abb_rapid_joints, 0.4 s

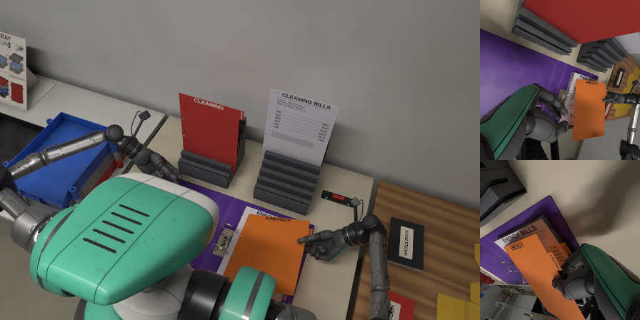R joints 35 65 -32 86 118 -98 79, 404 -271 93, -39 92 -2, -2 -3 -100, 0, tips 16 41 124, 17 52 125, 5 49 124, -9 40 58, -20 37 55. L joints 97 82 -92 117 136 -60 73, 402 144 222, -37 -92 -10, -46 9 88, 7, tips 15 -36 124, 24 -58 125, 6 -58 125, -9 -40 65, -21 -39 60. Torso joints 203. Base. Camera -153 -252 1137, 59 20 -78, 35 -94 2
T_ROB_R: MoveAbsJ [35.2,65.0,-31.6,86.4,118.1,-98.1,79.0], vmax, fine, tool0;
T_ROB_R: g_MoveTo 0.0;
T_ROB_R: Set_thumb [15.5,40.8,123.6];
T_ROB_R: Set_index [16.6,52.0,125.5];
T_ROB_R: Set_middle [4.6,48.5,123.6];
T_ROB_R: Set_ring [-9.5,40.4,58.5];
T_ROB_R: Set_little [-19.7,37.5,55.1];
T_ROB_L: MoveAbsJ [97.0,81.8,-92.0,117.3,136.2,-60.4,73.1], vmax, fine, tool0;
T_ROB_L: g_MoveTo 6.7;
T_ROB_L: Set_thumb [14.8,-36.1,124.0];
T_ROB_L: Set_index [23.6,-57.6,125.1];
T_ROB_L: Set_middle [6.3,-58.0,124.6];
T_ROB_L: Set_ring [-9.5,-40.1,65.5];
T_ROB_L: Set_little [-21.2,-39.2,59.6];
Set_torso [202.8];
Set_base [0.0,0.0,0.0];

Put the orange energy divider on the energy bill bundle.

T_ROB_R: MoveAbsJ [29.9,68.0,-28.7,91.6,119.2,-89.8,74.9], vmax, fine, tool0;
T_ROB_R: Set_thumb [19.5,69.4,108.7];
T_ROB_R: Set_index [19.7,35.3,118.3];
T_ROB_R: Set_middle [5.0,36.3,116.8];
T_ROB_R: Set_ring [-9.8,39.9,58.6];
T_ROB_R: Set_little [-19.2,38.2,55.0];
T_ROB_L: MoveAbsJ [96.3,83.4,-89.0,108.0,135.0,-60.2,58.8], vmax, fine, tool0;
T_ROB_L: Set_thumb [14.6,-35.9,124.0];
T_ROB_L: Set_index [23.6,-57.3,125.5];
T_ROB_L: Set_middle [6.3,-58.0,124.5];
T_ROB_L: Set_ring [-9.5,-40.2,64.8];
T_ROB_L: Set_little [-21.0,-39.3,59.7];
Set_base [0.0,-0.1,0.0];
